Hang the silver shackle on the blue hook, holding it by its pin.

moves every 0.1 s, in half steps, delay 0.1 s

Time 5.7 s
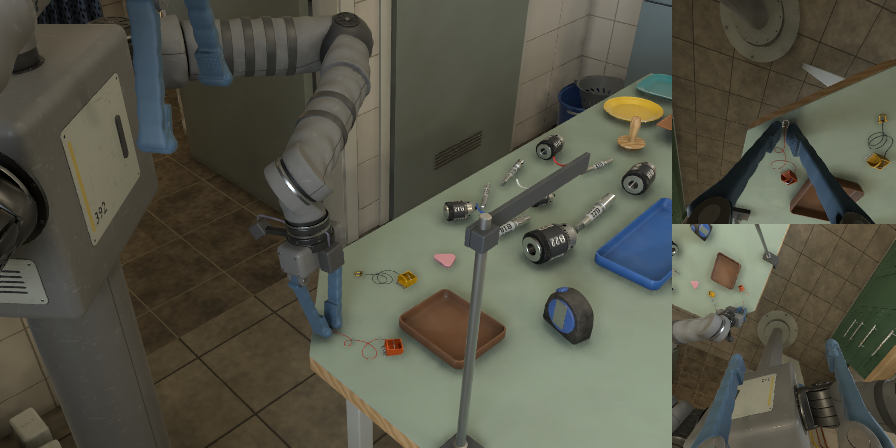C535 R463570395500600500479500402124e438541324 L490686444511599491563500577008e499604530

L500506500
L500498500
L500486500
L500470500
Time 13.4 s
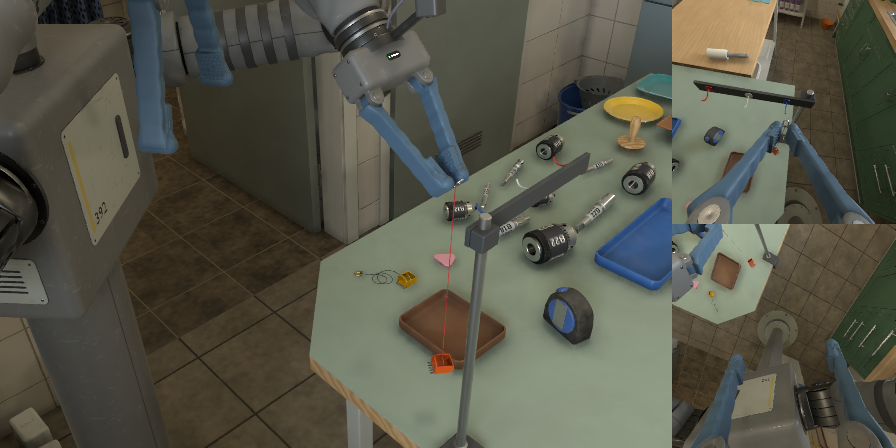C535 R463570395500600500479500402124e438541324 L527599406547571447426500433008e501589516

hold
hold
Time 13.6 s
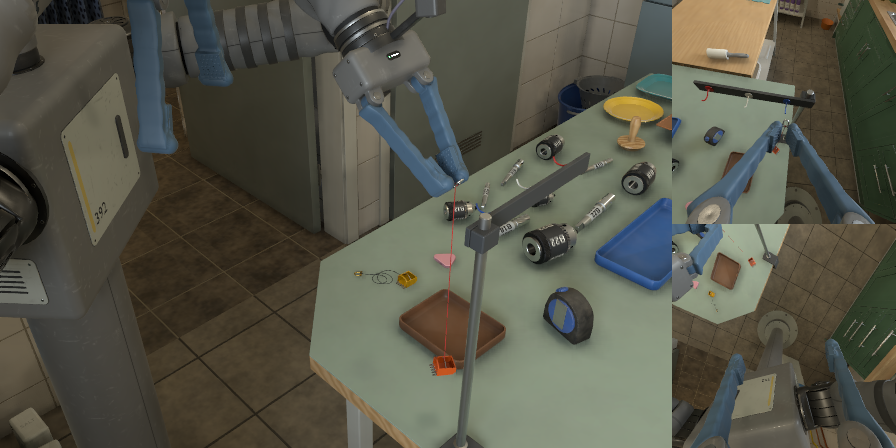C535 R463570395500600500479500402124e438541324 L527599406547571447426500433008e501589516

hold
hold
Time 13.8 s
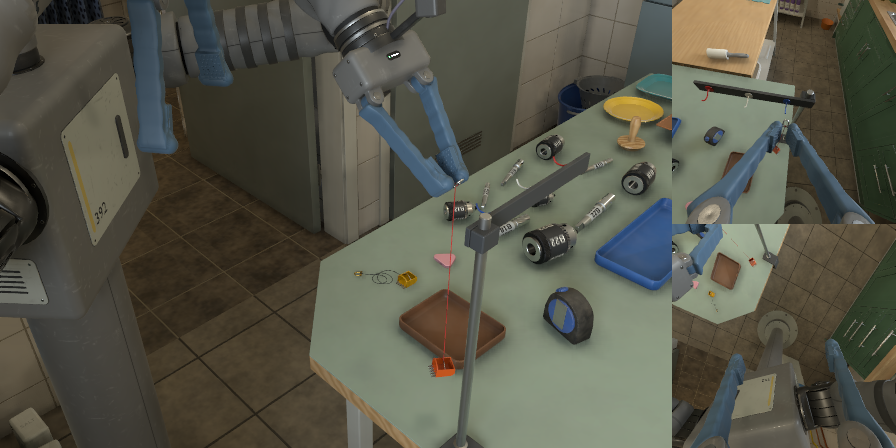C535 R463570395500600500479500402124e438541324 L527599406547571447426500433008e501589516

hold
hold
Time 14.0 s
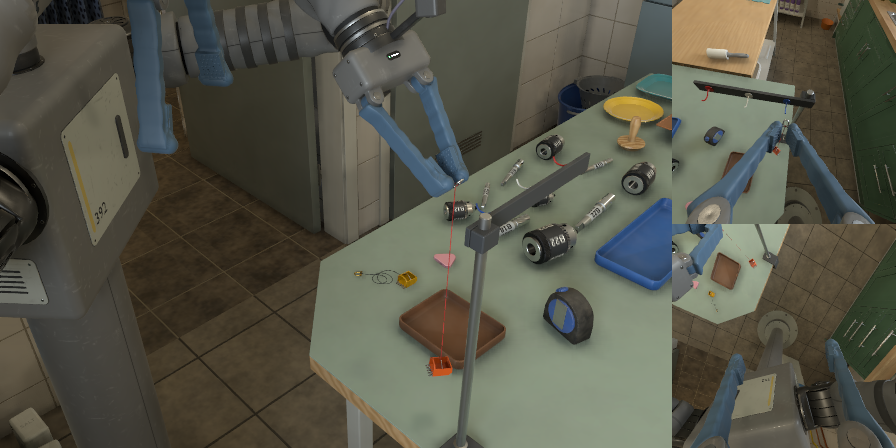C535 R463570395500600500479500402124e438541324 L527599406547571447426500433008e501589516

hold
hold
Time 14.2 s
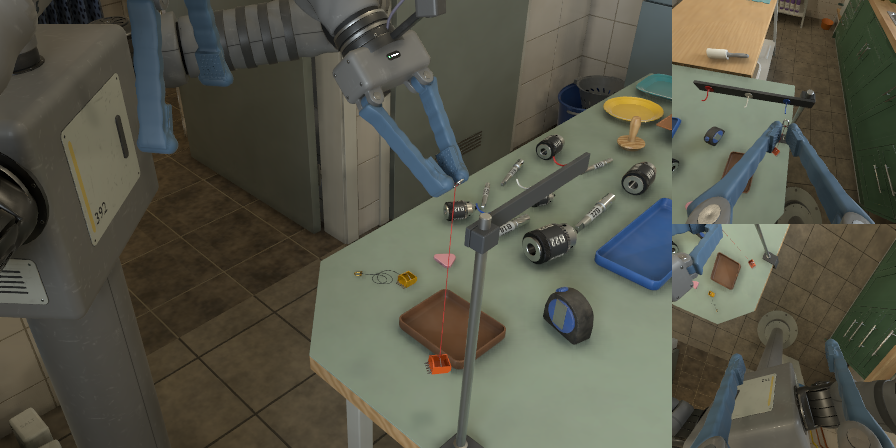C535 R463570395500600500479500402124e438541324 L527599406547571447426500433008e501589516

hold
hold
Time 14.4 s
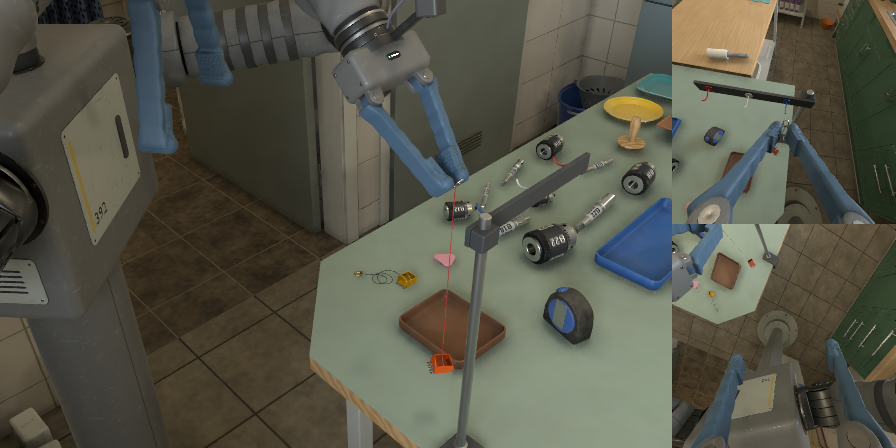C535 R463570395500600500479500402124e438541324 L527599406547571447426500433008e501589516

hold
hold
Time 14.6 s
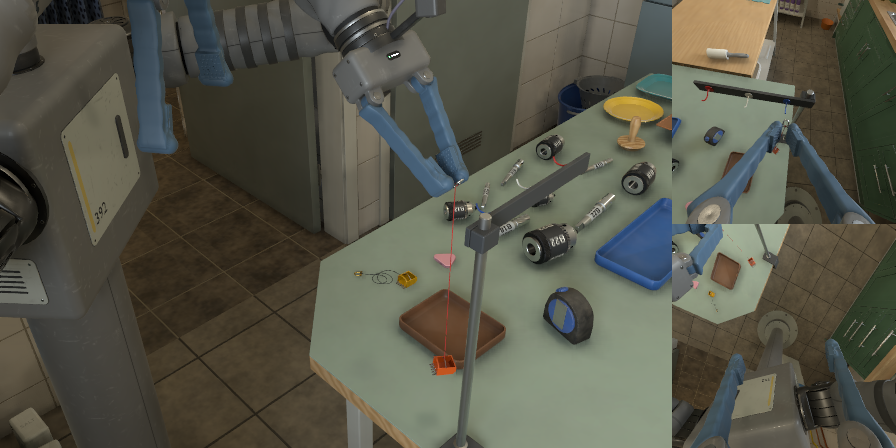C535 R463570395500600500479500402124e438541324 L527599406547571447426500433008e501589516

hold
hold
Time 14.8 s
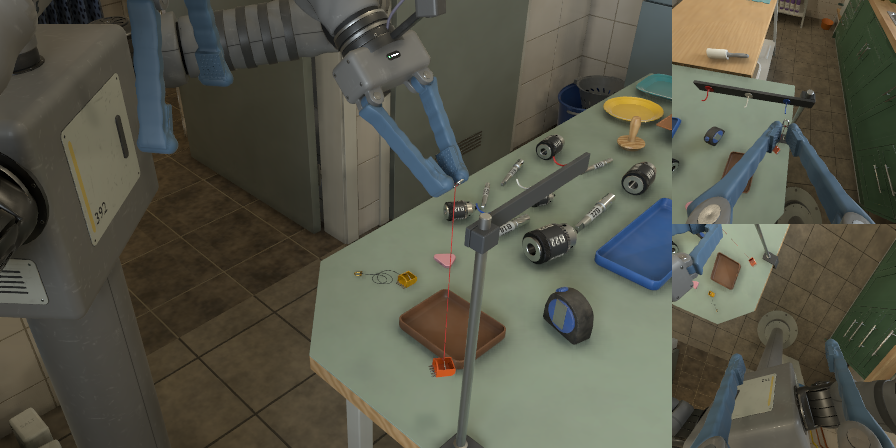C535 R463570395500600500479500402124e438541324 L527599406547571447426500433008e501589516

hold
hold
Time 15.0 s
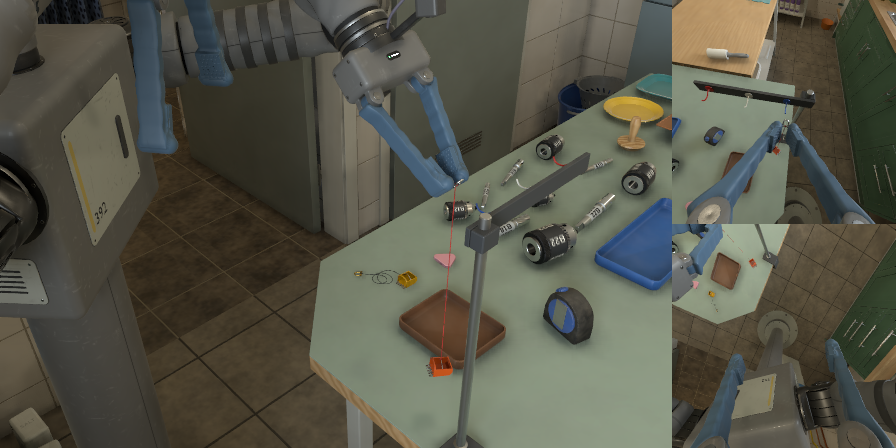C535 R463570395500600500479500402124e438541324 L527599406547571447426500433008e501589516

hold
hold
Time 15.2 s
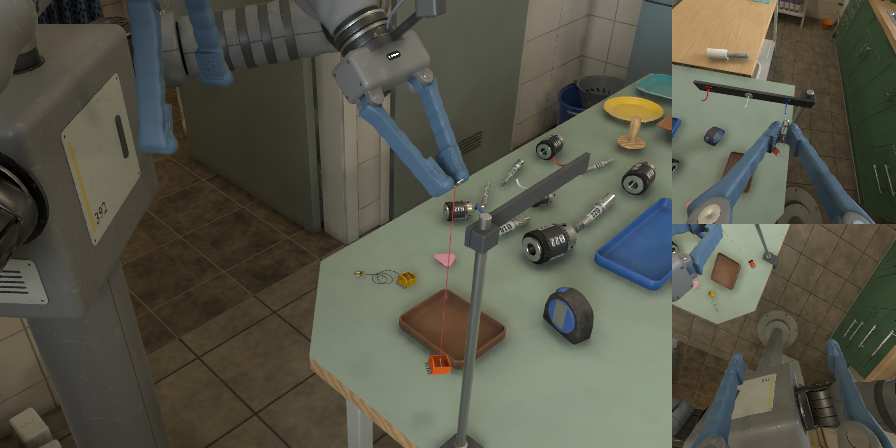C535 R463570395500600500479500402124e438541324 L527599406547571447426500433008e501589516

hold
hold
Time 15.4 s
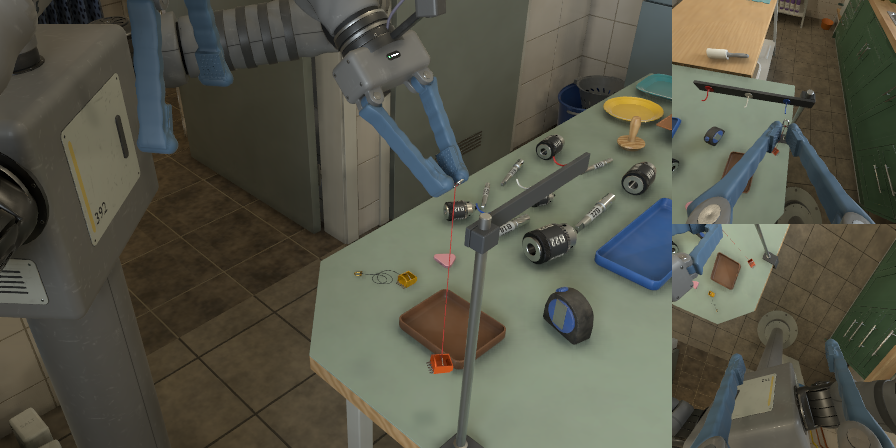C535 R463570395500600500479500402124e438541324 L527599406547571447426500433008e501589516

hold
hold
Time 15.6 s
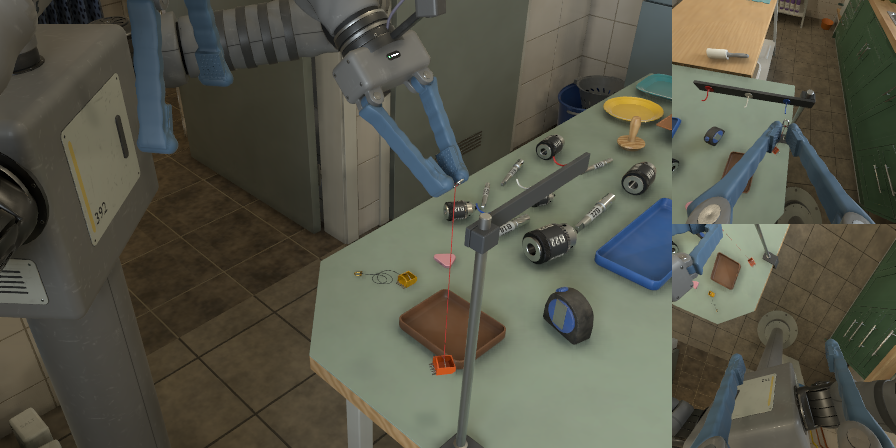C535 R463570395500600500479500402124e438541324 L527599406547571447426500433008e501589516

hold
hold
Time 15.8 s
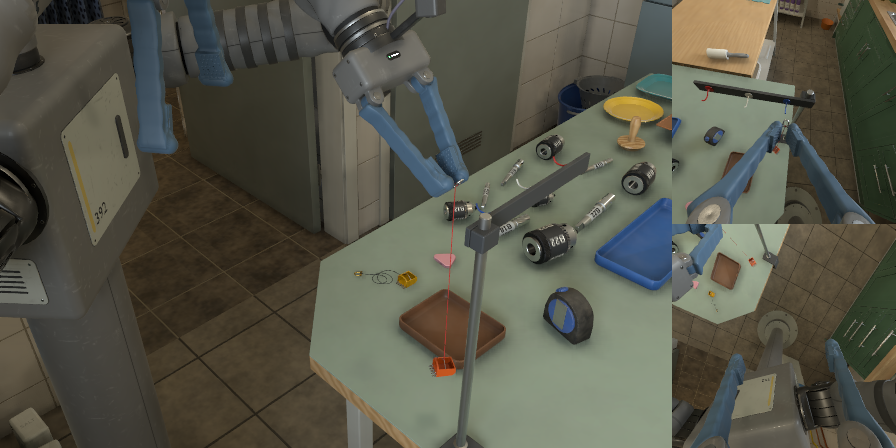C535 R463570395500600500479500402124e438541324 L527599406547571447426500433008e501589516

hold
hold
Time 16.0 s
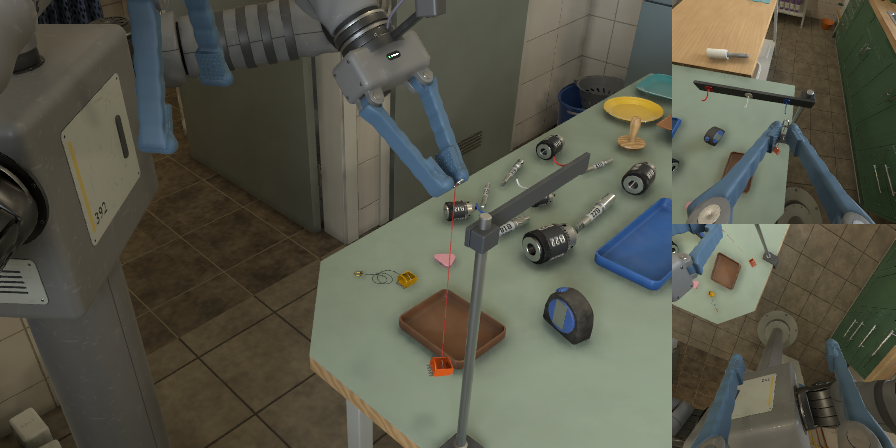C535 R463570395500600500479500402124e438541324 L527599406547571447426500433008e501589516

hold
hold
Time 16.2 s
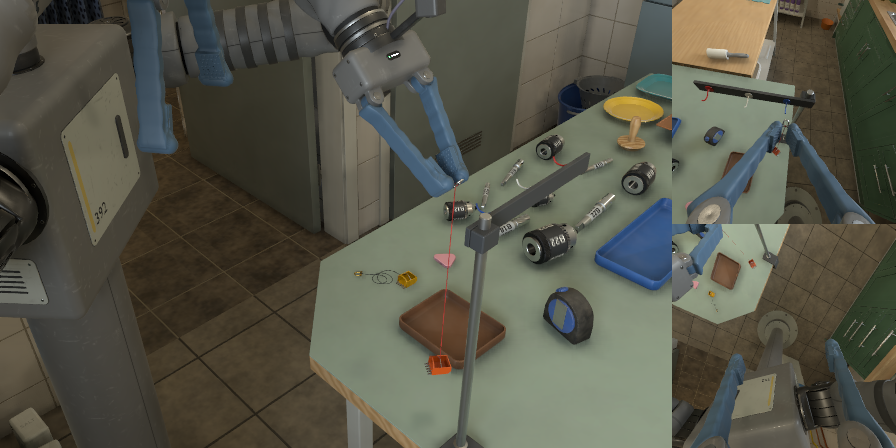C535 R463570395500600500479500402124e438541324 L527599406547571447426500433008e501589516

hold
hold
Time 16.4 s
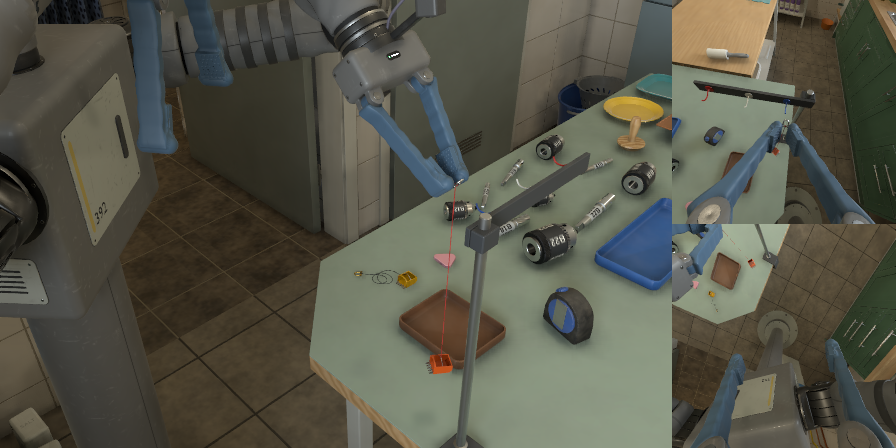C535 R463570395500600500479500402124e438541324 L527599406547571447426500433008e501589516

hold
hold
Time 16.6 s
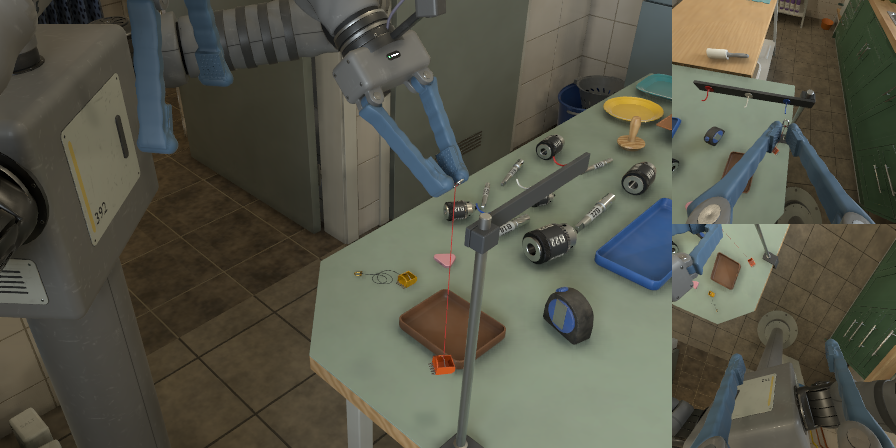C535 R463570395500600500479500402124e438541324 L527599406547571447426500433008e501589516

hold
hold
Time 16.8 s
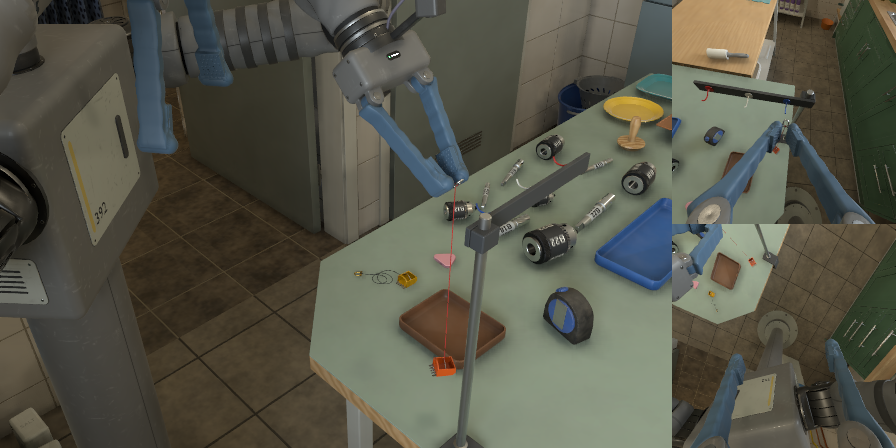C535 R463570395500600500479500402124e438541324 L527599406547571447426500433008e501589516

hold
hold
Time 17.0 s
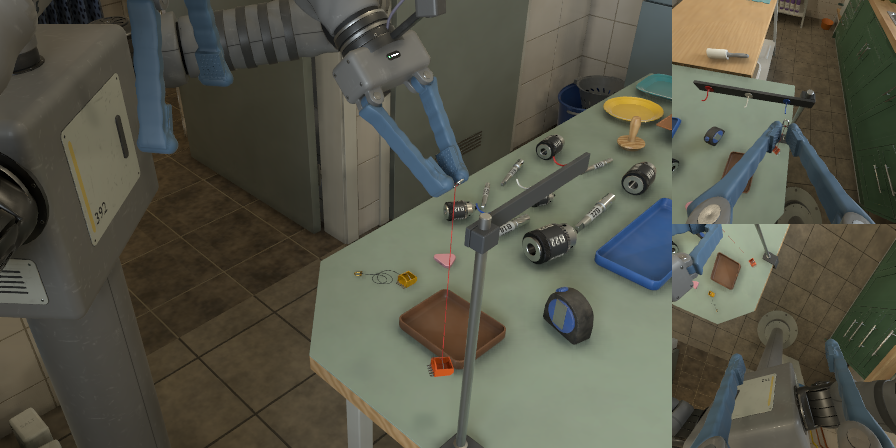C535 R463570395500600500479500402124e438541324 L527599406547571447426500433008e501589516

hold
hold
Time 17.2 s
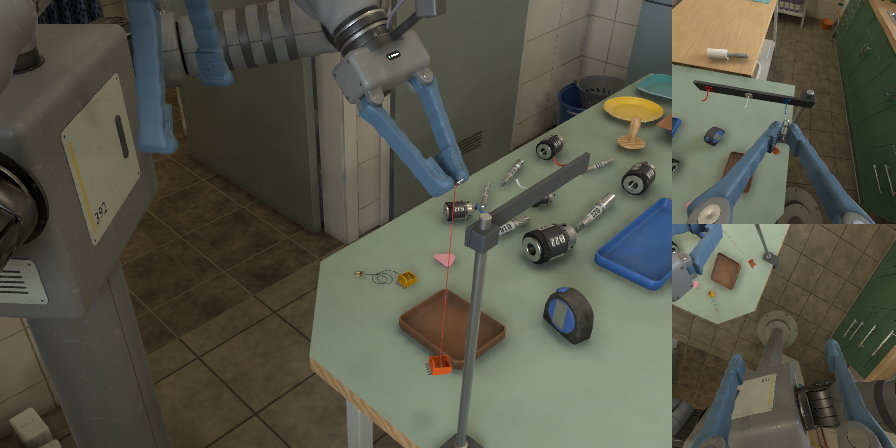C535 R463570395500600500479500402124e438541324 L527599406547571447426500433008e501589516

hold
hold
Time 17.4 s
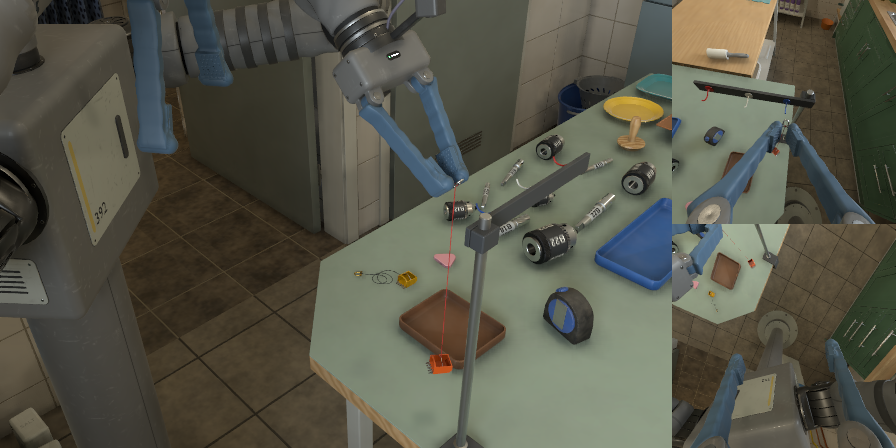C535 R463570395500600500479500402124e438541324 L527599406547571447426500433008e501589516

hold
hold
